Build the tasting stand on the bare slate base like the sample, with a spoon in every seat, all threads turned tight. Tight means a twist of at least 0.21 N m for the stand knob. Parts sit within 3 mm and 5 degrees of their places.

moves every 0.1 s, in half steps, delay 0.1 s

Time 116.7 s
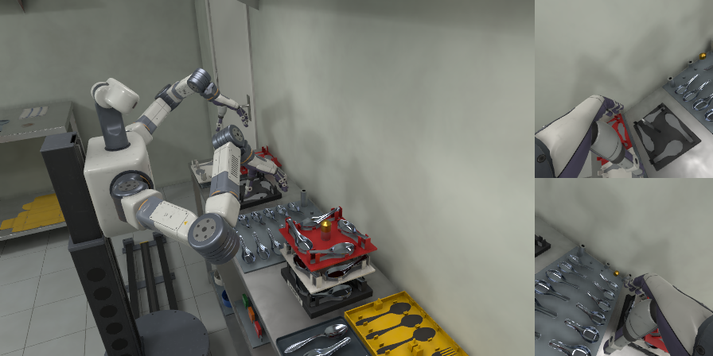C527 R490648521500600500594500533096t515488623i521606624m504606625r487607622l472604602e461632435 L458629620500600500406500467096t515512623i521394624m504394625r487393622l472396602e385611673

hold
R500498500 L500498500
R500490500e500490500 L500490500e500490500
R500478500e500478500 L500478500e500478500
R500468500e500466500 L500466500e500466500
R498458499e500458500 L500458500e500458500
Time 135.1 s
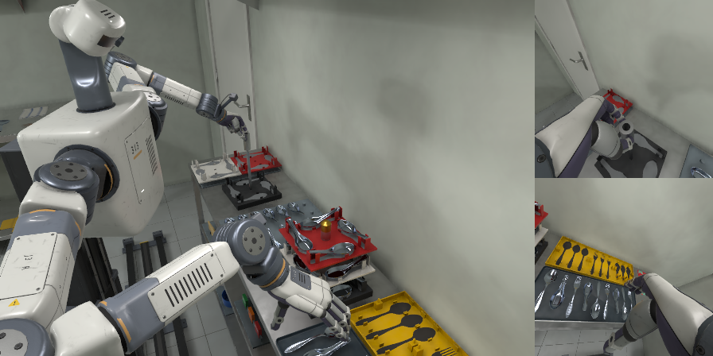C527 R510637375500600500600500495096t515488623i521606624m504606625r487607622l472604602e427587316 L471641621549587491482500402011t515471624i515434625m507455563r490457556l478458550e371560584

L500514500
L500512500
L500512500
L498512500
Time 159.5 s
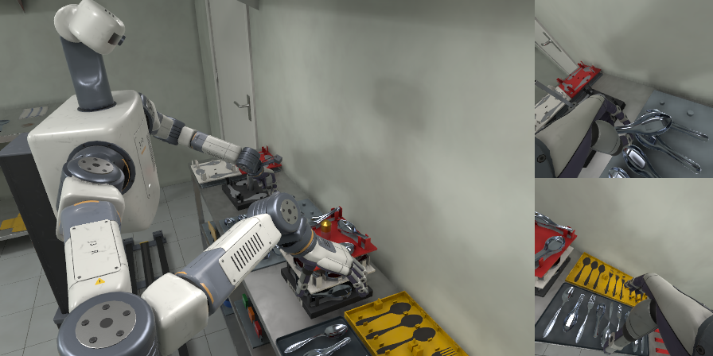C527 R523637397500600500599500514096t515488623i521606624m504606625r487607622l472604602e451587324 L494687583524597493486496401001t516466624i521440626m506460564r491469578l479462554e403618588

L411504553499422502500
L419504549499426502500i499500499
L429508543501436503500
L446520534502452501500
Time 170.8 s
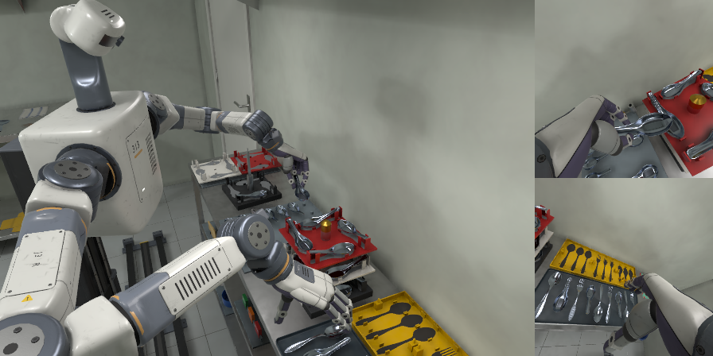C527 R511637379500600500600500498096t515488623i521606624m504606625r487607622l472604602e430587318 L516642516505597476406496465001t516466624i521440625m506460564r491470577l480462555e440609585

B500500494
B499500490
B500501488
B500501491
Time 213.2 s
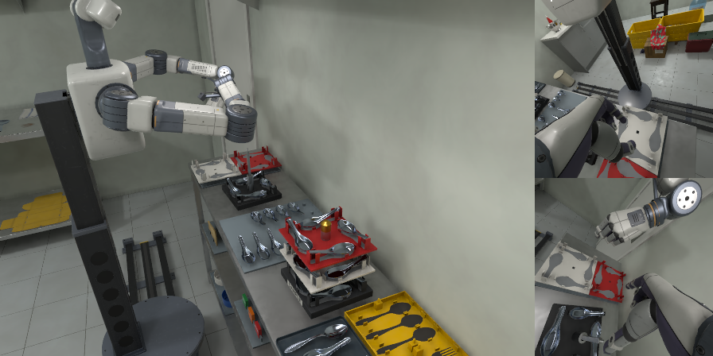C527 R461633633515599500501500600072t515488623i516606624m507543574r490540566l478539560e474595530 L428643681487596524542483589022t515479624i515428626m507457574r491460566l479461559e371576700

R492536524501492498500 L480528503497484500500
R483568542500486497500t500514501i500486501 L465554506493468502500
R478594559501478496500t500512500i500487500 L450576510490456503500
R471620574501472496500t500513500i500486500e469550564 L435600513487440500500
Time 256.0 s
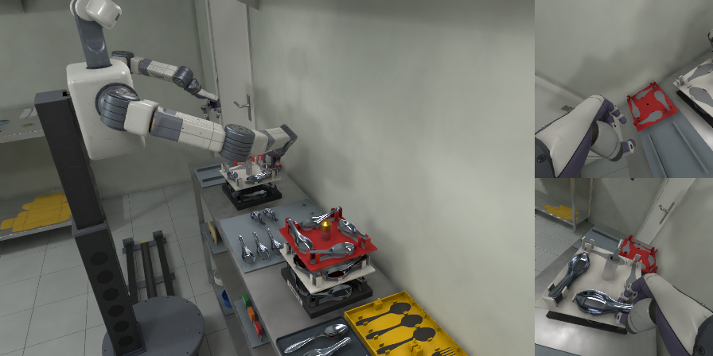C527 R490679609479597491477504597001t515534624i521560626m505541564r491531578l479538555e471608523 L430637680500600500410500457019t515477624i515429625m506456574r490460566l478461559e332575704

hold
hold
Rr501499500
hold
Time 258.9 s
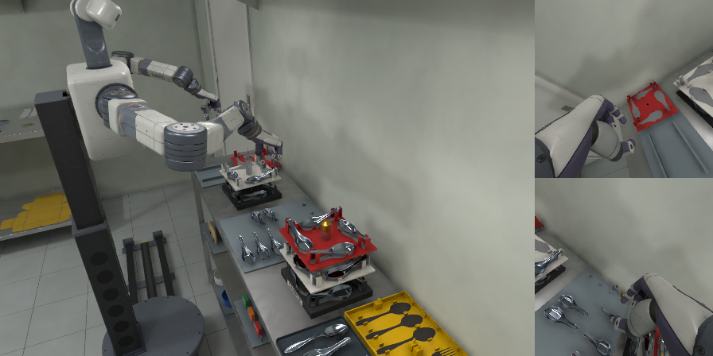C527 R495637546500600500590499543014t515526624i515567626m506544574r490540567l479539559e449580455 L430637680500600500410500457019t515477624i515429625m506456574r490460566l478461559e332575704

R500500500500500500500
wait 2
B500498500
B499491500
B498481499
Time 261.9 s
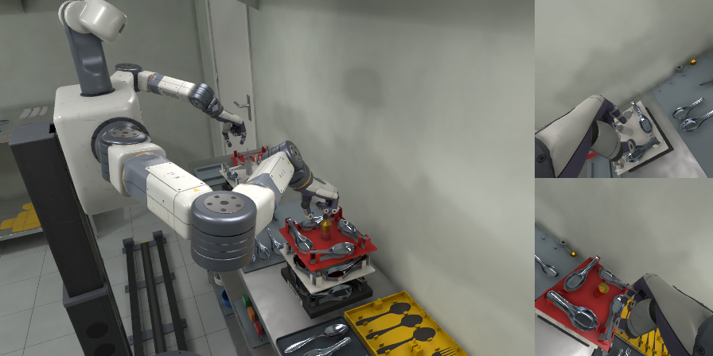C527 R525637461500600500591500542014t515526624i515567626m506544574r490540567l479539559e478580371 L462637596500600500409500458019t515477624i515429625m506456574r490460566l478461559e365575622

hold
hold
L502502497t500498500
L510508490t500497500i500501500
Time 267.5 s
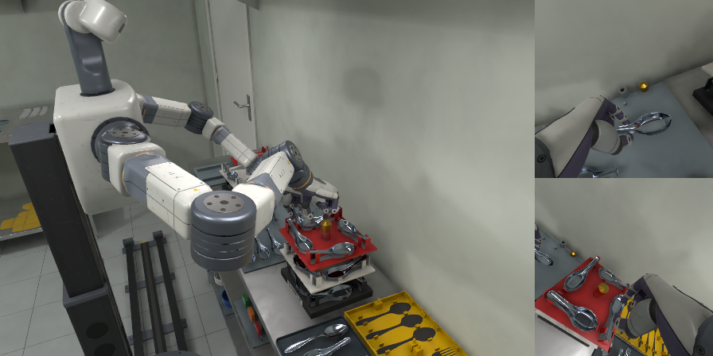C527 R525637461500600500591499542014t515526624i515567626m506544574r490540567l479539559e478580371 L514689549509597477413496450001t516466625i521440626m506460564r491470578l479462555e430609593

L461446623500496500500e430446575
L460444625e426446570
L459446622499496502500e426446560
L460446625e426444552
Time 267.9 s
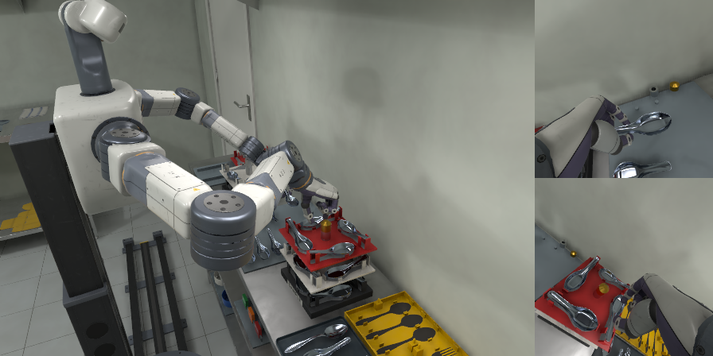C527 R525637461500600500591500542014t515526624i515567626m506544574r490540567l479539559e478581371 L506678575510597478415496448001t516466625i521440626m506460564r491470578l479462555e413597610

L460446627500496500500e424446546
L460450625
L457454625500496500500
L456460627
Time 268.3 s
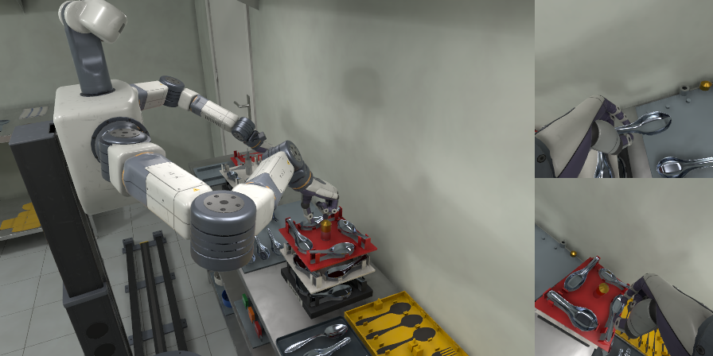C527 R525637461500600500591499542014t515526624i515567626m506544574r490540567l479539559e478580371 L499669596510597478416497446001t516466625i521440626m506460564r491470578l479462555e402589617

L453472627e438466519
L453486627500498500500
L454504623500496500500
L456522617500496500500
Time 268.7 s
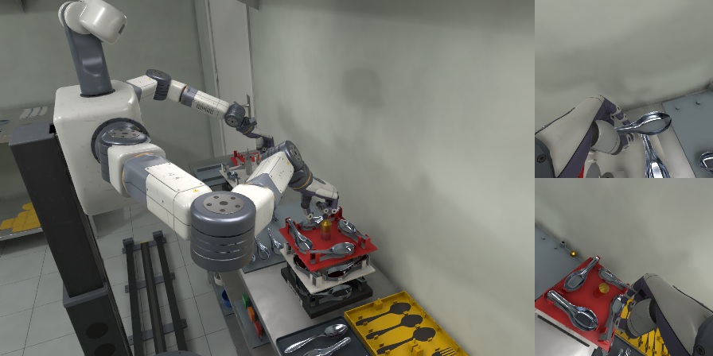C527 R525637461500600500591499542014t515526624i515567626m506544574r490540567l479539559e478581371 L490664621511597478417496445001t516466625i521440626m506460564r491470578l479462555e390583620

L462538599500496500500
L473548570
L485552541
L494546518
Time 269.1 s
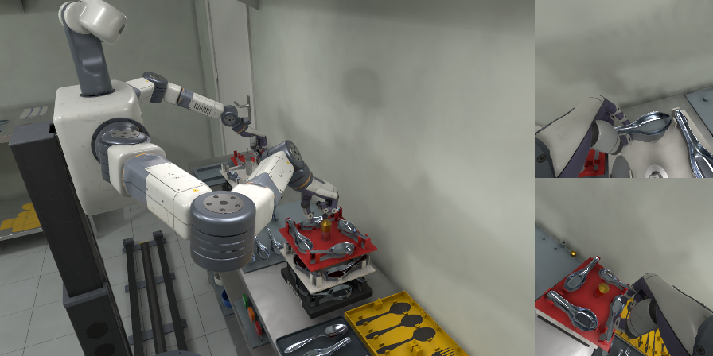C527 R525637461500600500591499542014t515526624i515567626m506544574r490540567l479539559e478581371 L483673638511597478418496443001t516466625i521440626m506460564r491470578l479462555e386587621

L499530504e515508496
hold
L500504500
hold
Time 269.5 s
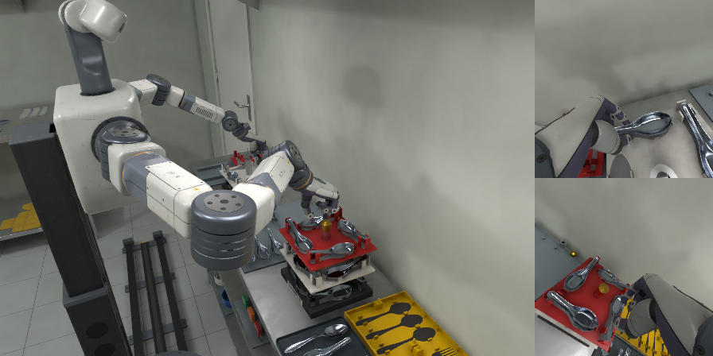C527 R525637461500600500591500542014t515526624i515567626m506544574r490540567l479539559e478580371 L483677639511597478418496443001t516466625i521440626m506460564r491470578l479462555e388588620

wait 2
L499498502
L496498502502502501500
L496504502
L499510502
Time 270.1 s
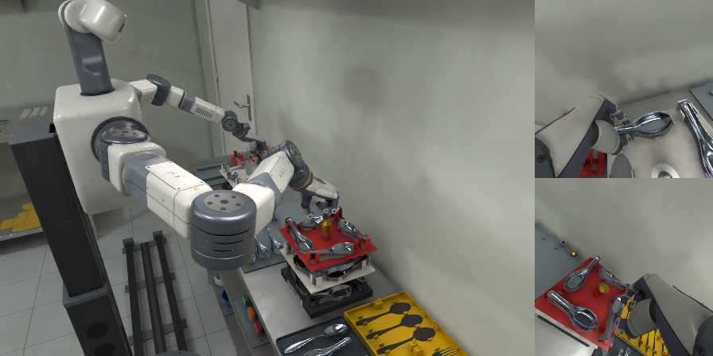C527 R525637461500600500591500542014t515526624i515567626m506544574r490540567l479539559e478580371 L483677640511597478418496443001t516466625i521440626m506460564r491470578l479462555e388588620

L500516500
L502514501
L500510500
hold
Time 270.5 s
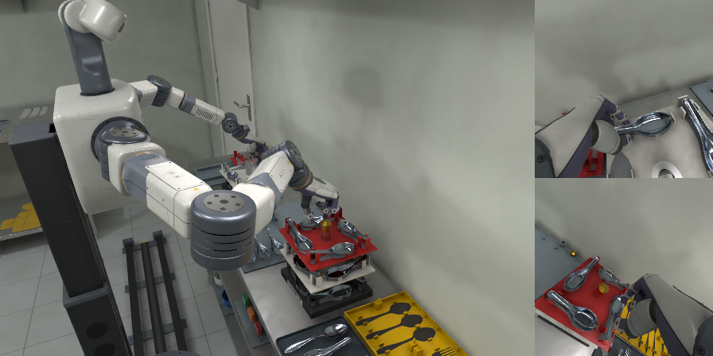C527 R525637461500600500591500542014t515526624i515567626m506544574r490540567l479539559e478580371 L483679640511597478417496444001t516466625i521440626m506460564r491470578l479462555e389590620

L500502497
hold
hold
hold
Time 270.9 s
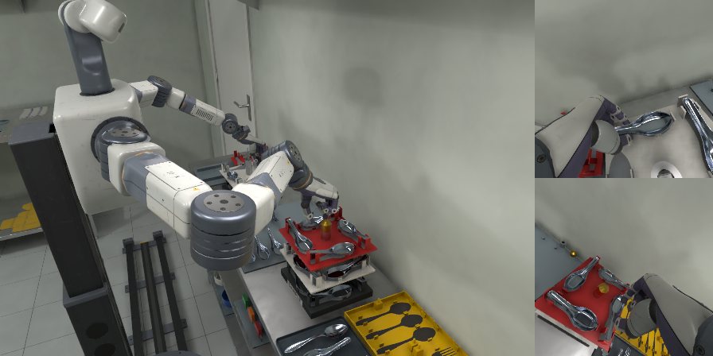C527 R525637461500600500591499542014t515526624i515567626m506544574r490540567l479539559e478580371 L483680640511597478417496444001t516466625i521440626m506460564r491470578l479462555e389590620

hold
Lt500508500i496493500m501498509r499492490l500499504
hold
L500498500i496494500m500498507l500499504
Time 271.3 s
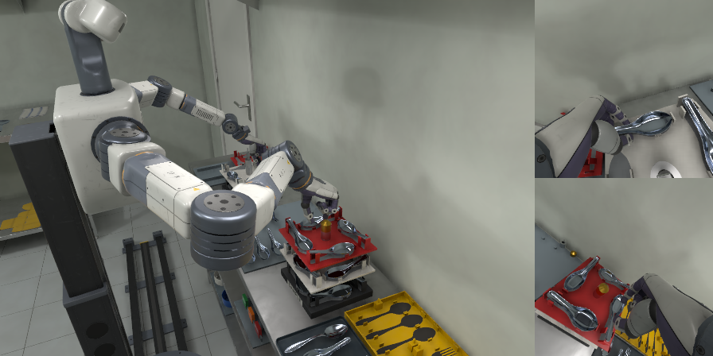C527 R525637461500600500591500542014t515526624i515567626m506544574r490540567l479539559e478580371 L483680640510597478417496444003t515467625i520439626m506460566r491468575l479462555e389590620

L500494500i497498500m500498503
L499480502r500499499
L500464500m500499501
L503440492
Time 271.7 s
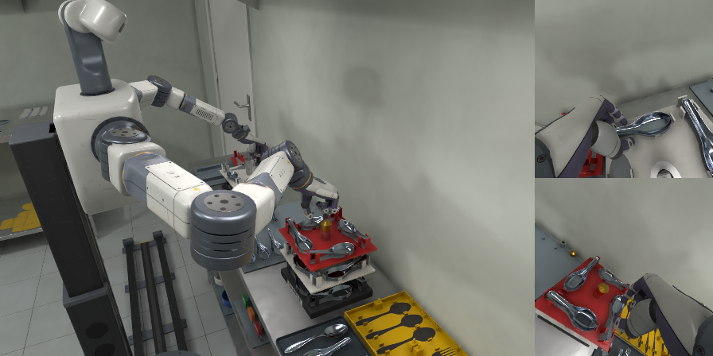C527 R525637461500600500591500542014t515526624i515567626m506544574r490540567l479539559e478580371 L483679639510597478417496444014t515474625i515433626m507457574r490462568l479461559e388589620

L507424478r500499499
L514420451
L516434428499502502500e492468504
L518464409499504502500e502480501
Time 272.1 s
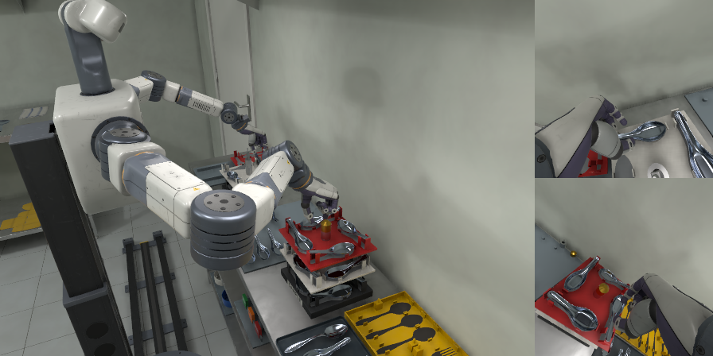C527 R525637461500600500591499542014t515526624i515567626m506544574r490540567l479539559e478580371 L484664633511597478417497444014t515474625i515433626m506457574r491460566l479461559e384582621

L514492398e513494500
L513518378500504500500
L511530364500504500500
L510540353500504500500
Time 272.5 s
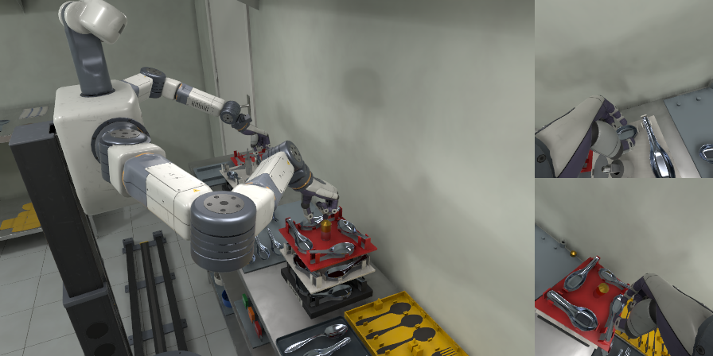C527 R525637461500600500591499542014t515526624i515567626m506544574r490540567l479539559e478581371 L487662616510597478416496445014t515474625i515433626m506457574r491460566l479461559e385582621

L511544351
L511546351498502499500e559544481
L511548351498504499500e569546474
L509548350e575552466
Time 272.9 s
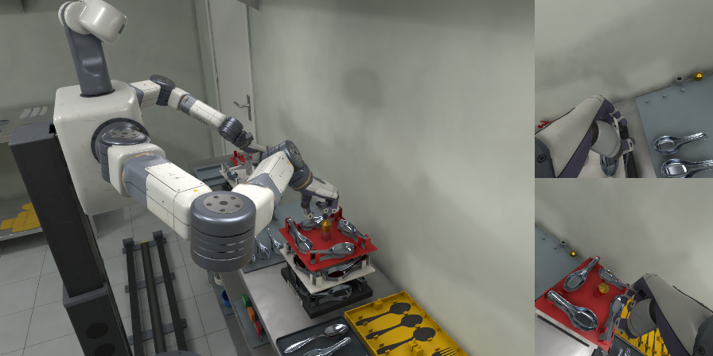C527 R525637461500600500591499542014t515526624i515567626m506544574r490540567l479539559e478580371 L489671584509597478415496447014t515474625i515433626m506457574r491460566l479461559e398592618

L509546350e579560457
L509546350500502500500e582564446
L510546353e583562439
L510544363500502500500
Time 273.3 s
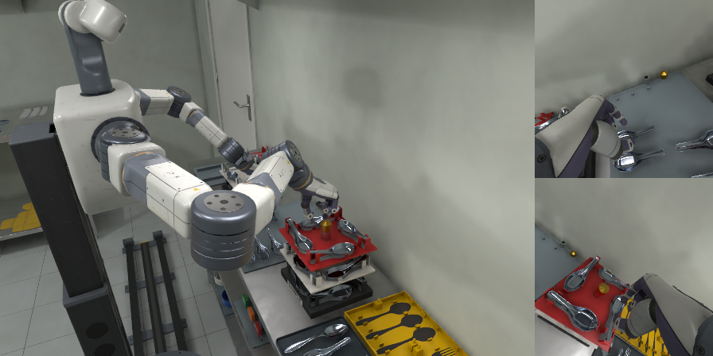C527 R525637461500600500591500542014t515526624i515567626m506544574r490540567l479539559e478580371 L491679558509597478414496449014t515474625i515433626m506457574r491460566l479461559e410600611

L507540376500502500500
L506542402
L504544431500502500500e535540449
L500544463e519526467
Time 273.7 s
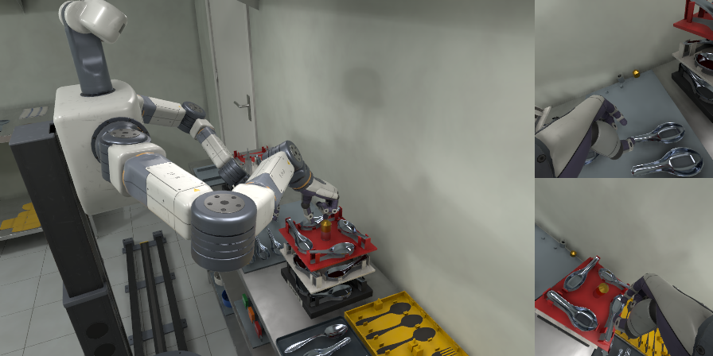C527 R525637461500600500591500542014t515526624i515567626m506544574r490540567l479539559e478580371 L492687534509597478414496450014t515474625i515433626m506457574r491460566l479461559e422612598

L501534486
L500522497
hold
hold
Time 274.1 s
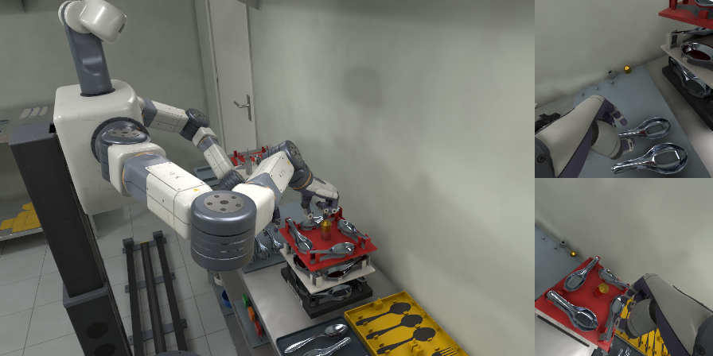C527 R525637461500600500591499542014t515526624i515567626m506544574r490540567l479539559e478580371 L492694529509597478413496450014t515474625i515433626m506457574r491460566l479461559e425616593

hold
hold
L502516501500502500500
L502532501
L503540500499502502500
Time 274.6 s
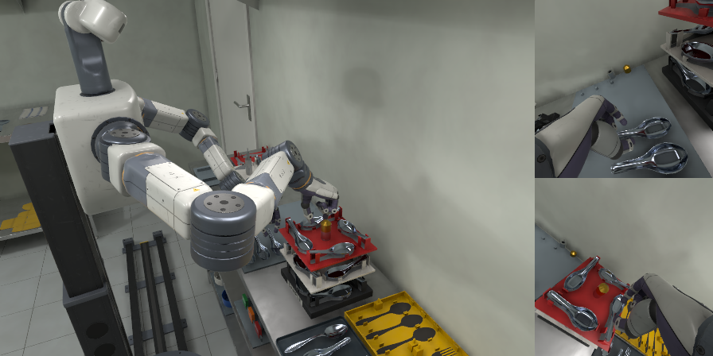C527 R525637461500600500591499542014t515526624i515567626m506544574r490540567l479539559e478580371 L493695529509597478413496450014t515474625i515433626m506457574r491460566l479461559e425617593

L501536498
L500524500
L500516500
hold
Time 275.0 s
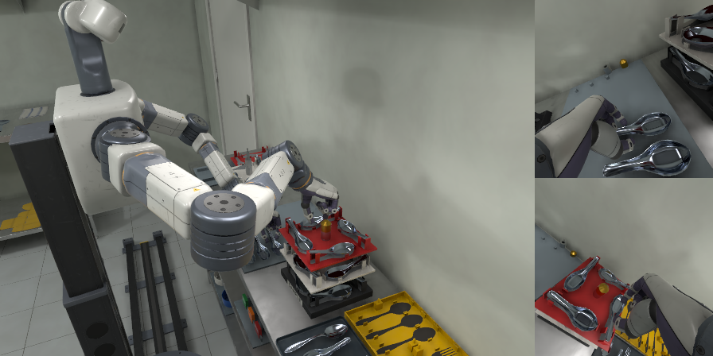C527 R525637461500600500591500542014t515526624i515567626m506544574r490540567l479539559e478580371 L493702529508597477413495451014t515474625i515433626m506457574r491460566l479461559e424621591

L500504500
hold
hold
Lt500492500i504508500m499501493r500504501l500501495
hold
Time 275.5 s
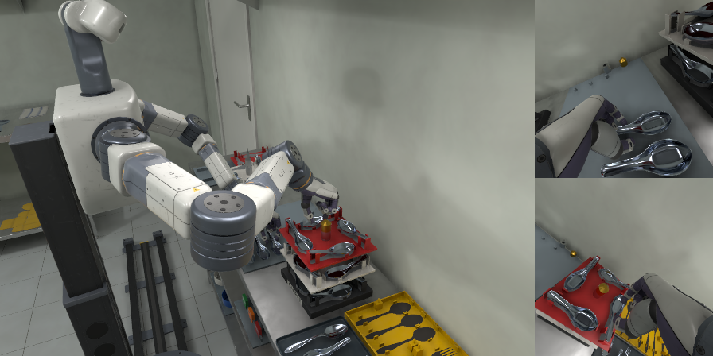C527 R525637461500600500591499542014t515526624i515567626m506544574r490540567l479539559e478580371 L493703529508597477413495451014t515474625i515433626m506457574r491460566l479461559e424621591

Lm499502493r500503502l500501496
Li503502500m500502495r500502503
Li502500500r500502503
Lr500502503
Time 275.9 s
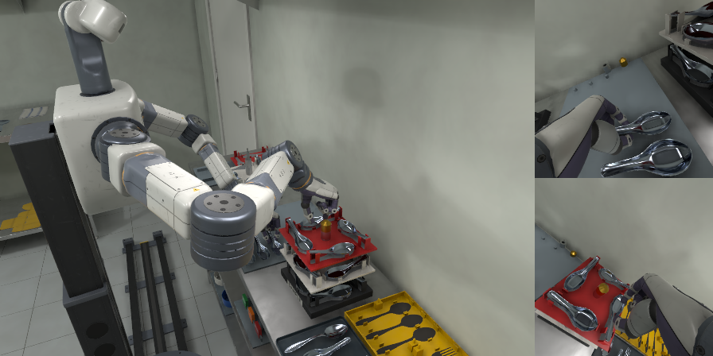C527 R525637461500600500591499542014t515526624i515567626m506544574r490540567l479539559e478580371 L493703529508597477413495451002t516466625i519441626m505459566r491465569l479462555e424621591

Lr500502503
Lr500502503
Lr500502503
Lr500502504
Lr500501504
Lr500501503
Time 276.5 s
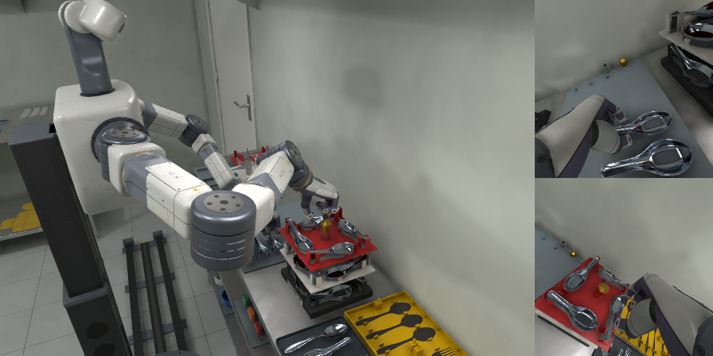C527 R525637461500600500591499542014t515526624i515567626m506544574r490540567l479539559e478580371 L493703529508597477413495451001t516466625i521440626m506460564r491469575l479462554e424621591

hold
L500490500
L499472502e506482509
L496452509500494500500e503472520
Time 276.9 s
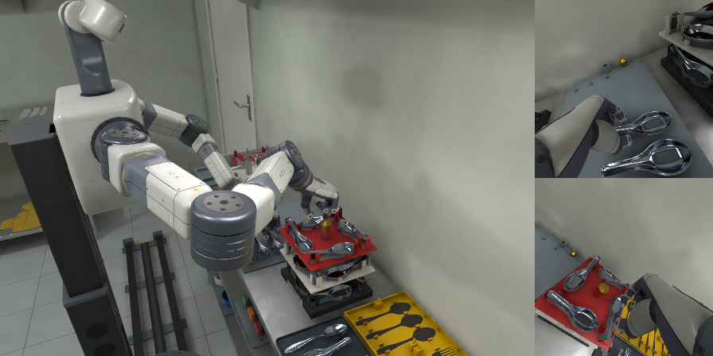C527 R525637461500600500591500542014t515526624i515567626m506544574r490540567l479539559e478580371 L493702529508597477413495451001t516466625i521440626m506460564r491470578l479462554e424621591

L489438524500486500500e493470530
L478430546500474500500e476472539
L465428574500460500500e461470549
L455428594500448500500e451470553
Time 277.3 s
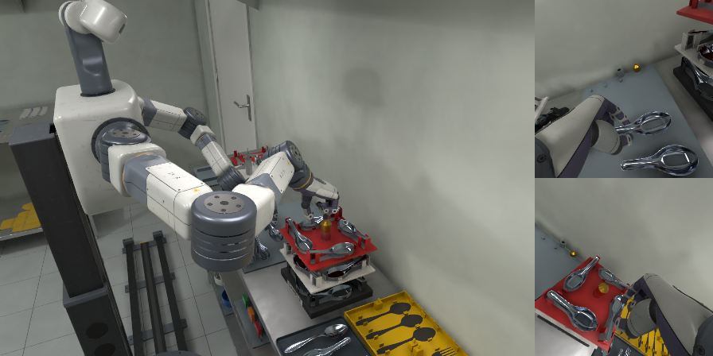C527 R526637461500600500591499542014t515526624i515567626m506544574r490540567l479539559e478581371 L490690535511597478419496441001t516466625i521440626m506460564r491470578l479462554e422615596

L447426608500442500500e442468554
L446422612500438500500e442466551
L445418614500436500500e441460549
L446418612500436500500
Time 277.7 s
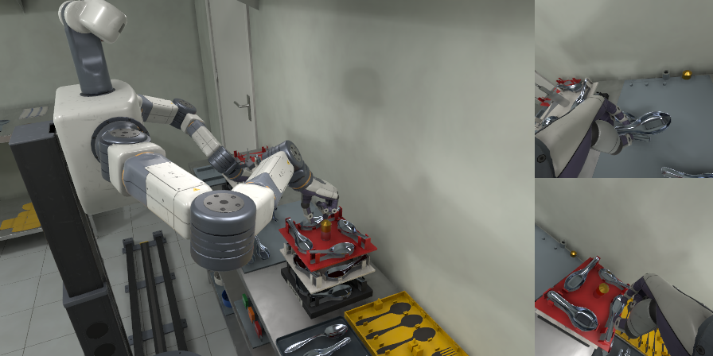C527 R525637461500600500591500542014t515526624i515567626m506544574r490540567l479539559e478580371 L480675556519597484448496415001t515466625i521440626m506460564r491470578l479462554e412609606

L448420611502438501500
L448422613500438503500
L449422616499438502500e439458532
L450426617500440500500e436452532
